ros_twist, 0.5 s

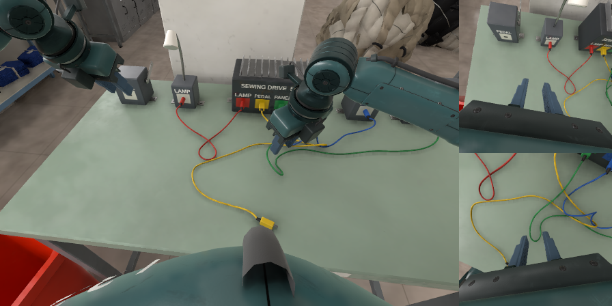R 462 -65 918, 19 15 -97, 64 -77 1, 30. L 500 298 1011, 51 -7 -86, -13 -99 0, 30. Base. Head 7 48. Camera 107 10 1273, 66 8 -74, 12 -99 0

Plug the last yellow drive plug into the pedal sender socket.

right_twist: {linear: {x: -0.170, y: 0.011, z: -0.037}, angular: {x: -0.22, y: 0.19, z: 0.63}}
right_gripper: {position: 0.030}
left_twist: {linear: {x: 0.000, y: 0.000, z: 0.000}, angular: {x: 0.00, y: 0.00, z: 0.00}}
left_gripper: {position: 0.030}
cmd_vel: {linear: {x: 0.000, y: 0.000}, angular: {z: 0.000}}
head: {pan: 0.00, tilt: 0.00}
